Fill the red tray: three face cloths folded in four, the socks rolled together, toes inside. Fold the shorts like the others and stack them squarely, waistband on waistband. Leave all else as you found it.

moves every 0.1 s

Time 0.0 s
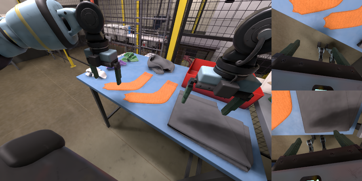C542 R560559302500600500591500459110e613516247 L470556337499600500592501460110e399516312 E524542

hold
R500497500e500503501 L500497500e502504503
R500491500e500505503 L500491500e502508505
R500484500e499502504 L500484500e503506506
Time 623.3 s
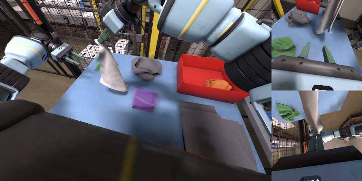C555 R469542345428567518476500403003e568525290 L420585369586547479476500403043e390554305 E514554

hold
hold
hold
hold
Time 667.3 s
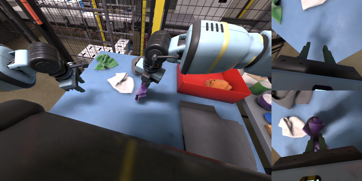C555 R516586330493598520585516450014e588524286 L431594329498597525524524406044e365546278 E514554

R503474506505513497500
R509478506504513498500
R517481506504514499500
R521483506504514500500
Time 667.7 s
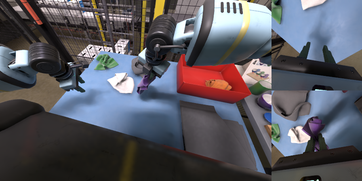C555 R521577333501596527574518435014e588516284 L431594329498597524524524406044e365546278 E514554

R521483506503513501500
R520483506503513501500
R520484506503513500500
R520483506504514500500
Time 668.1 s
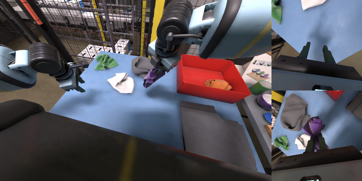C555 R530570335506595531560522423014e593512281 L431594329498597525524524406044e365546278 E514554

R521484506504514500500
R526487509504514502500
R532491512505514504500
R535493514505514505500
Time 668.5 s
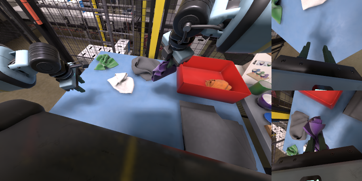C555 R542564340509593536542530414014e600510277 L431594329498597525524524406044e365546278 E514554

R534493514505514505500
R533493513505515505500e519500487
R533493513506515505500e516499488
R534493514506514505500e516500488
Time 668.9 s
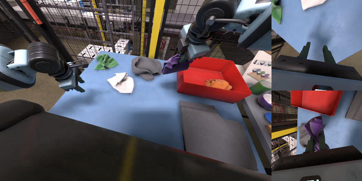C555 R557561345510590542520539410014e608510271 L431593329498597525524524406044e365545278 E514554

R534493514505514505500
R534497516504512505500
R533502518504510505500
R532503519503510504500
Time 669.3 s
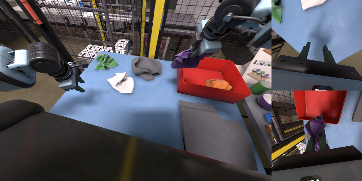C555 R572560353511588545501546411014e614512268 L431593329498597525524524406044e365546278 E514554

R533502520503510504500
R533502520503509504500
R533502519503509504500
R533503519503509505500
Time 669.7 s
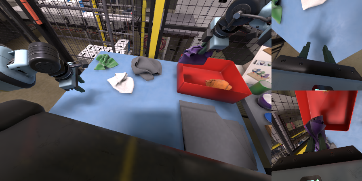C555 R587561361512587547486548414014e616516267 L431593329498597525524524406044e365546278 E514554

R531504519503509505500
R525510517
R518517515499502501500
R515520514497501501500
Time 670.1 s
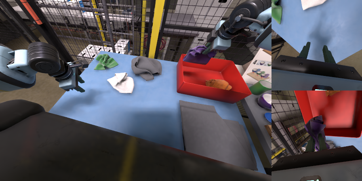C555 R597567369511588546479548415014e615521269 L431593329498597525524524406044e365546278 E514554

R514520514
R514520514498500500500
R514520513497500501500
R509519509497501501500
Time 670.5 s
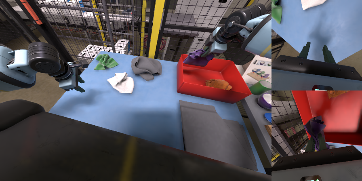C555 R603576374510590542478544413014e610527274 L431593329498597525524524406044e365546278 E514554

R504518504498501500500
R501518502498500500500
R501518502498500501500
R501518503498500501500
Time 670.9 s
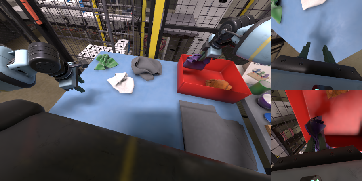C555 R604584376510591540478541412014e608531277 L431593329498597525524524406044e365546278 E514554

R501517503497500501500
R501517502
R501516502498500500500
R501511501
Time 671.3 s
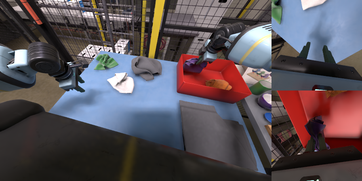C555 R604591377509593537478538410014e604535279 L431593329498597524524524406044e365546278 E514554

hold
hold
hold
hold
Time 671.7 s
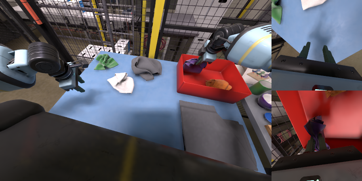C555 R604592377509592537478538410014e604536280 L431593329498597525524524406044e365546278 E514554

hold
hold
hold
hold
R501503500
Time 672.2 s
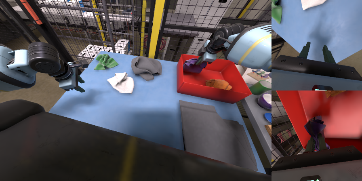C555 R604592377509592537478538410014e604536280 L431593329498597525524524406044e365546278 E514554

R502507500
R502509500
R502508500
R502508500
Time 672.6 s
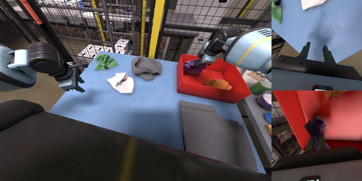C555 R605595377509592537478538410014e604537280 L431593329498597524524524406044e365546278 E514554

R502508499499500501500
R500507493498500501500
R497505487497500501500
R496504485497501501500
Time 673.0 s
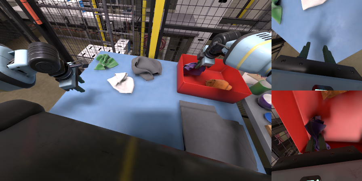C555 R605598374508593535478536409014e606538278 L431593329498597524524524406044e365546278 E514554

R497504484497500501500
R497505484496500501500e510495493
R496505485496500501500
R496506487495500501500
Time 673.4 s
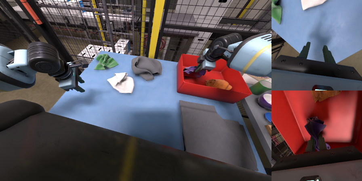C555 R603600367508595530477531408014e611537275 L431593328498597524524524406044e365546278 E514554

R497508487494500501500
R497510488493500502500
R497510488492500502500
R497510488492500502500
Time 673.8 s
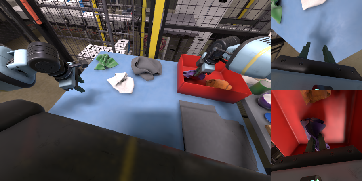C555 R602604362505598521476522405014e611538275 L431593328498597525524524406044e365545278 E514554

R497510488493500502500
R497511490493500502500
R497511492493500502500
R497511493493500502500
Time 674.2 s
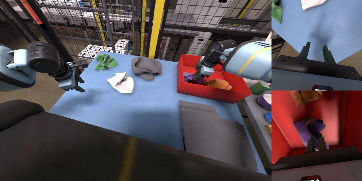C555 R601609357502599511476511404013e609540276 L431593329498597525524524406044e365546278 E514554

R499511492493500501500
R499511492493500501500
R498510493494500501500
R499506496496500501500
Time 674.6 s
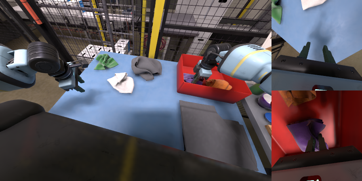C555 R600613354501600501476501403013e606543278 L431593328498597524524524406044e365546278 E514554

hold
hold
R499499497500500500510
R498498495500500500524
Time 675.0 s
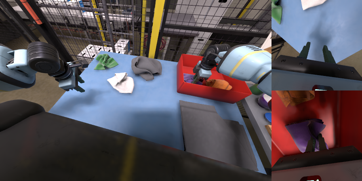C555 R600614353500600500476500403016e606543278 L431593328498597524524524406044e365546278 E514554

R499498494
R499498494500500500526
R499498494
R499496495
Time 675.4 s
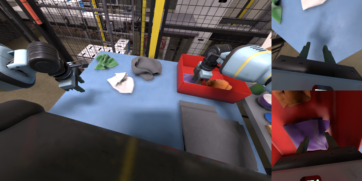C555 R599613351500600500476500403056e609542276 L431593328498597525524524406044e365546278 E514554

R499487497
R499477500
R499474501
R499473501
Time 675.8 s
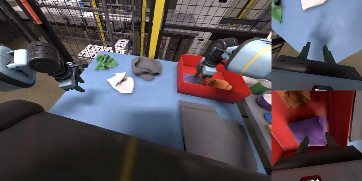C555 R599604350500600500476500403056e611538275 L431593329498597525524524406044e365545278 E514554

R498470500503500501500
R497467500506500502500
R497467499506500502500
R496469499506500502500
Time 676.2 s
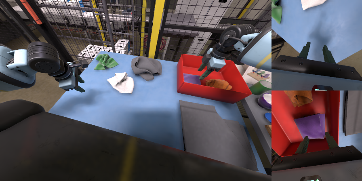C555 R598590350498600507476506403056e615531271 L431593329498597525524524406044e365546278 E514554

R497481499
R499494500
hold
hold
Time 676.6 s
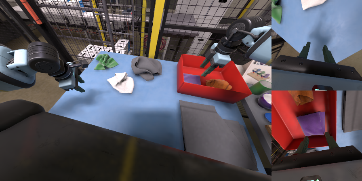C555 R597585350497599510475509403056e617529270 L431593328498597524524524406044e365545278 E514554

R488495492502500506500
R476490484504499513500e519497480
R473488481505499516500e521500478
R472489482505499516497
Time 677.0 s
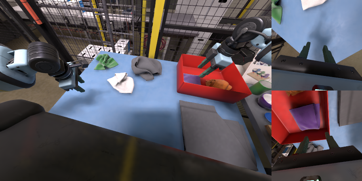C555 R589582345482597515475510404056e623529264 L431593329498597525524524406044e365546278 E514554

R471489482505499516500
R471490482504500515500
R473494485503500515500
R474499488502499515500
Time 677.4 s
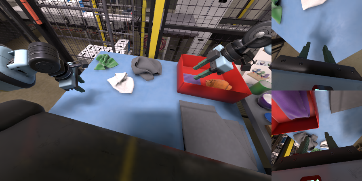C555 R576578337461589521473511404053e629533256 L431593329498597525524524406044e365546278 E514554

R474501490502498515500
R474501491502498515500
R475501491501499514500
R475501490501499514497
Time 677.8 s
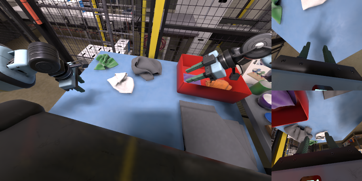C555 R565579333442578522473507404053e632539252 L431593329498597524524524406044e365546278 E514554

R474501490502499514500
R474501490502499514500e503513494
R475501490502498515500e502513495
R475502491501498514500
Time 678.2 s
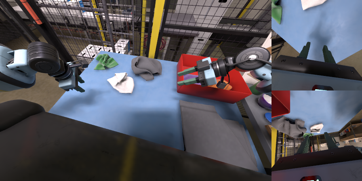C555 R553579329426563523474504404050e633545250 L431593328498597524524524406044e365546278 E514554

R473505496501499513500
R472507502501499511500
R472509504501499511500
R474508504501499510500
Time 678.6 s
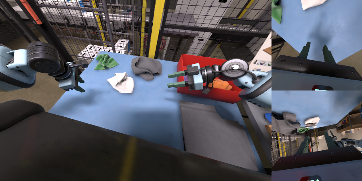C555 R541582328415549522475501403050e630553252 L431593328498597525524524406044e365545278 E514554

R484505502500500506500
R495500501500500502500
R500500500
hold
hold
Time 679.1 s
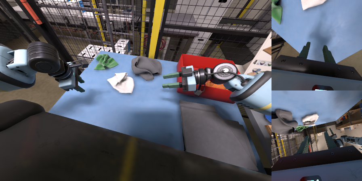C555 R537583329413544522476500403050e628556254 L431593329498597525524524406044e365545278 E514554

hold
L501501507499494497500
L503502514498489494500
L504503517497487493500
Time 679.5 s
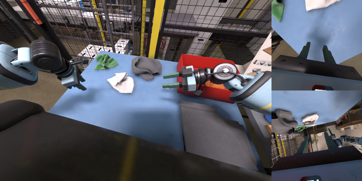C555 R537583329413544522476500403050e628556254 L432594332501597522536521409044e366546279 E514554

L504503517497487493500
L503503517498487493500
L503503517498487493500
L503502517498487493500
